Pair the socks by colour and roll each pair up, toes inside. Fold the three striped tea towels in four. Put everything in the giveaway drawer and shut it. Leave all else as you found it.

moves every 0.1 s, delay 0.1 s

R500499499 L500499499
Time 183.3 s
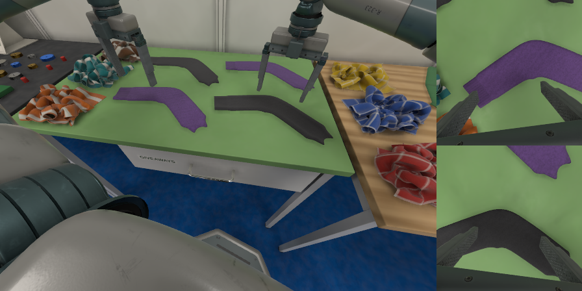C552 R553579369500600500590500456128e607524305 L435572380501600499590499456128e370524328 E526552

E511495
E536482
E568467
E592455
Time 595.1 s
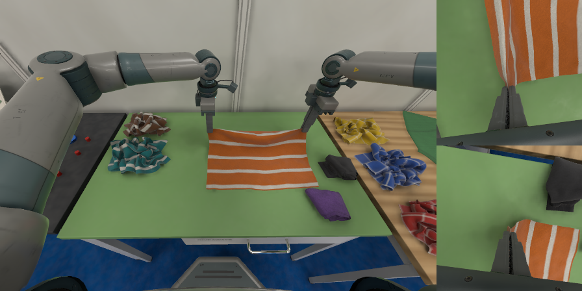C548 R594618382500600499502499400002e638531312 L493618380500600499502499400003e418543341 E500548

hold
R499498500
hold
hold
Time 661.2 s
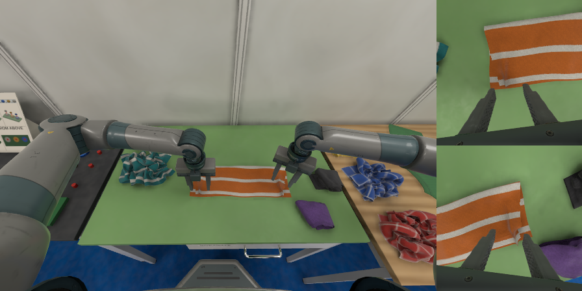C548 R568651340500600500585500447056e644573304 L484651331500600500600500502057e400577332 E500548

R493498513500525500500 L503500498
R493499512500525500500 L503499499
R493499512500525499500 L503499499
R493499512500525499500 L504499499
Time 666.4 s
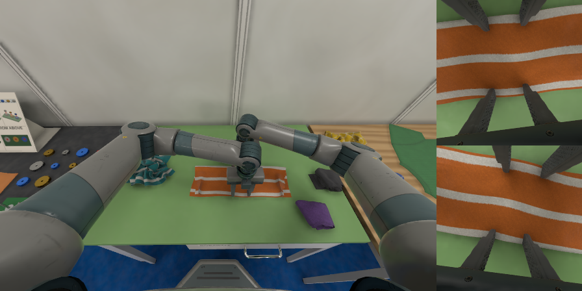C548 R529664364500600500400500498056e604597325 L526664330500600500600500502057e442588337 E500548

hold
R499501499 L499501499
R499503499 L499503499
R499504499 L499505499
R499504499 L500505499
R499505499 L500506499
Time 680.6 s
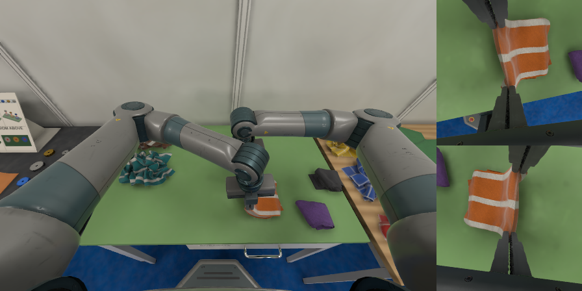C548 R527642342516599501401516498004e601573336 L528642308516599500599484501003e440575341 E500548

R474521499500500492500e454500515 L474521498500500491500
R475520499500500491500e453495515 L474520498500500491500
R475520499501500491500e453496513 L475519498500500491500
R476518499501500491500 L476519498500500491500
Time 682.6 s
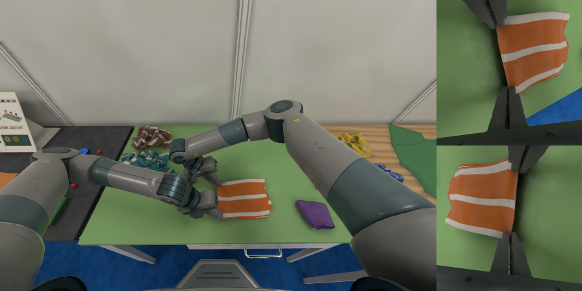C548 R504663341550587501413550499004e549572342 L505663307550587501587450501003e388595317 E500548

R501499499
R502499499
R503500499 L502499499
hold
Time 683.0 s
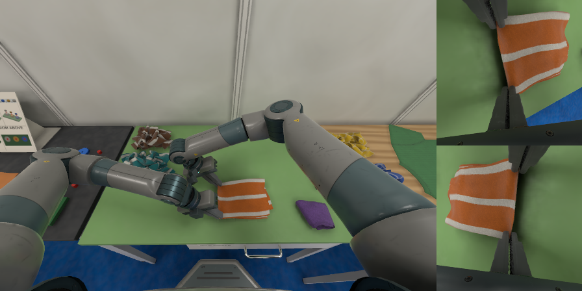C548 R504663341550587501413550499004e550572342 L505663307550587501587450501003e388595317 E500548

hold
hold
R505498499500500500510 L505499500500500500510
R509496499500500499516 L509498500500500500517
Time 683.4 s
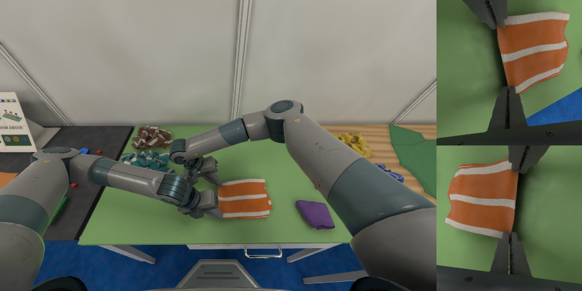C548 R505663341550587501413550499014e550572342 L505663307550587501587450501013e389595318 E500548

R510495500 L510497500
R509495500500500499510 L509496500500500500510
R506495500 L506496500
R503496499499500500500 L503496499
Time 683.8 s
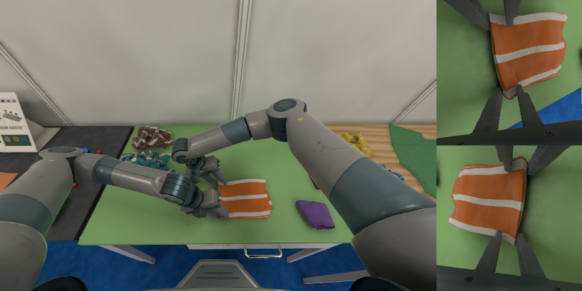C548 R507662341550586501414550499030e551571342 L507662308550587501587450501030e391595319 E500548

R498496499499500501500 L499496499
R494496499500500502503 L494496499500500501503
R488496499 L489497499500500502500
R484496498500500502500 L484497499
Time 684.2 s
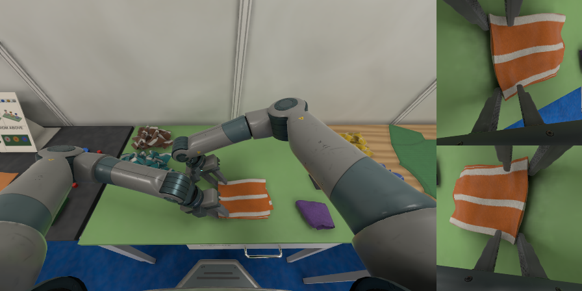C548 R506661342549587501413549498033e551571342 L506661308549587501587451501033e390594319 E500548

R483496498500500502500 L483497498500500502500
R485496499500500503503 L484495498499500503503
R487493499500500506500 L487492499500500507500
R490489499500500510500 L491489499500500510500e513480518
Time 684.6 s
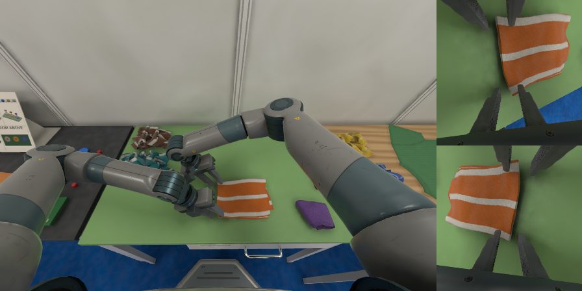C548 R501659341547588501412547498036e549570342 L501659308546589501589454502036e387591318 E500548

R492483499500500513500 L494483499500500513500e523477525
R494478499500500515504 L495479499500500514504e529473528
R494475499500500515500 L494476499500500515500
R495474499500500515500 L492476499500500515503
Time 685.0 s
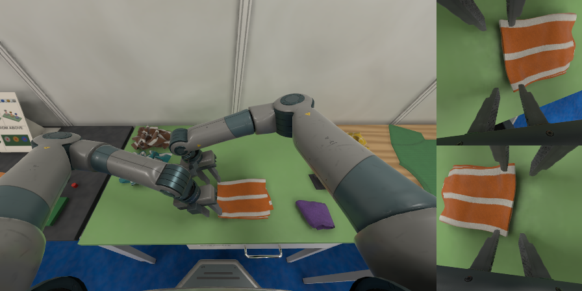C548 R498654341533594501406533498040e557567344 L499654307533594500594467502040e394584326 E500548

R496476500500499513500 L489477499500500514500
R498478500499498512505 L486480499500500513500
R499479501499497511500 L480482499500500512500
R501480502499496511500 L473483499500500512505
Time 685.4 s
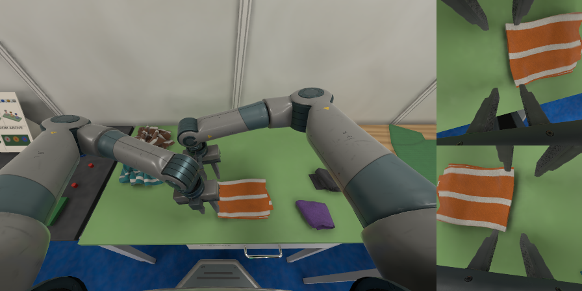C548 R496646342519598500402520496045e566563344 L494647307519598500598481502043e401575332 E500548

R502480503499496511500 L466484499500500512500
R503481504499496511505 L461485500500500512500
R505481504499496511500 L456486500499500511500
R505483504500496511500 L455488500499500511500e476475493
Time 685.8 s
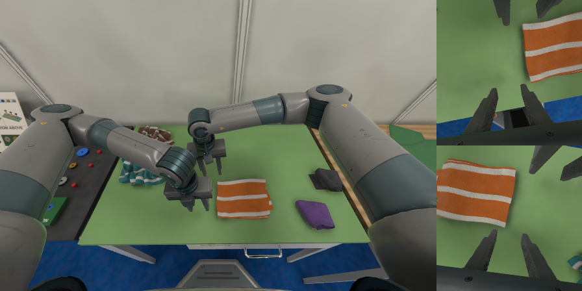C548 R497640343507600500401507492050e576561344 L482642307507600500600493502048e398568332 E500548

R504487503500497508500 L466491499
L480495498500500505503
hold
L498499499
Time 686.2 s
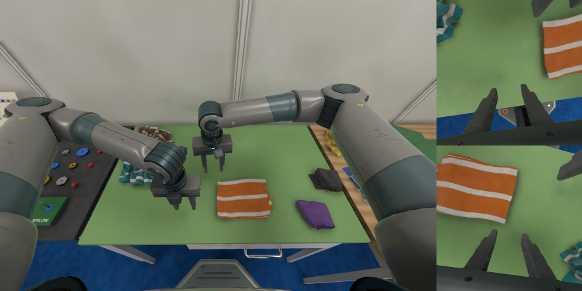C548 R498637344501600500401501489050e582561343 L474640307501600500600499502051e393563331 E500548

hold
hold
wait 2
R501500499
R502500499 B500501500
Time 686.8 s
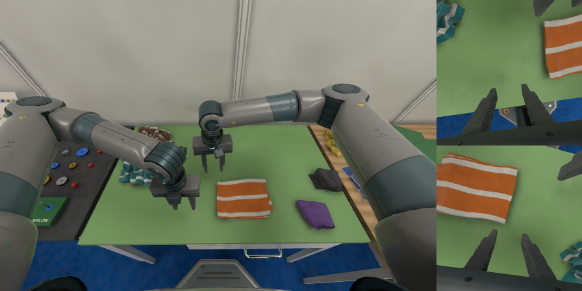C548 R498637344501600500401501489050e582561343 L474640307500600500600500502051e393563331 E500548

R503500499 B500502500
R504499499 B500503500
R505499499 B500504500
R507499499 B500506500
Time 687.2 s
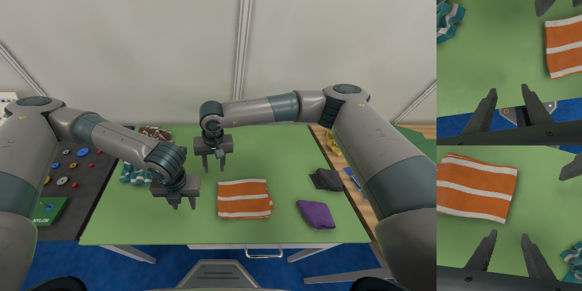C548 R499637344500600500401500489050e583561343 L474640307500600500600500502051e393563331 E500548

R508499499 B500507500
R509499499 B500507500
R511499499 B500508500
R513499499 B500509500
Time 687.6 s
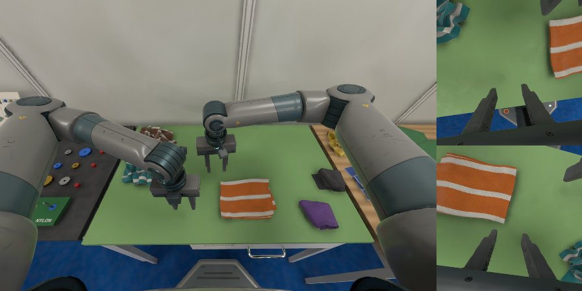C548 R502637344500600500401500489050e586561342 L474640307500600500600500502051e393563331 E500548

R514499499 B500510500
R514499499 B500511500
R515499499 B500512500
R516499499 B500512500
